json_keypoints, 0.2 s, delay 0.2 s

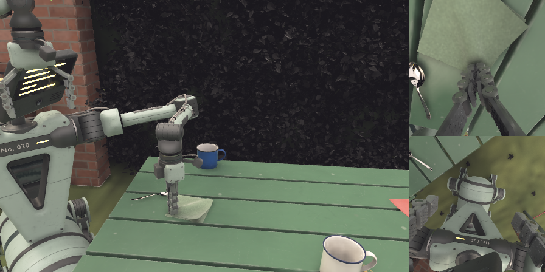R 332 29 342, 0 0 -100, 0 -100 0, 116. L 461 303 21, 0 0 -100, 98 -21 0, 1. Camera 1118 -103 553, -73 58 -36, 62 78 1
{"right": {"points": [332.0, 29.1, 461.7, 331.9, 97.4, 341.9, 332.0, -38.6, 341.6]}, "left": {"points": [461.4, 303.2, 141.4, 471.9, 301.1, 21.4, 450.9, 305.6, 21.4]}}

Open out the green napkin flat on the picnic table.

{"right": {"points": [331.9, 29.3, 461.7, 332.0, 97.6, 341.8, 331.9, -38.4, 341.6]}, "left": {"points": [440.4, 334.2, 196.7, 448.7, 329.5, 76.7, 431.5, 339.8, 76.8]}}
